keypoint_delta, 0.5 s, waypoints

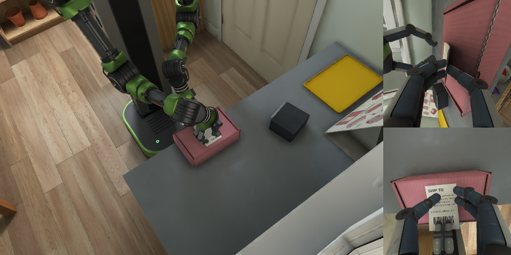R -23 1009 562, 2 100 -5, -83 -1 -55, 24, tips 0 -21 144, 12 20 145, -12 21 146. L -57 1021 642, 48 43 -76, -23 90 36, 0, tips 0 6 144, 12 -7 146, -12 -7 146. Base. Camera 1845, -8 86 51, 100 9 0

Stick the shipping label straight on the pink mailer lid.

R509536510505499513490500503t500495502i500505501m500503501 L503499497497507503498507502t500495498i500505498m500506497 B500500500
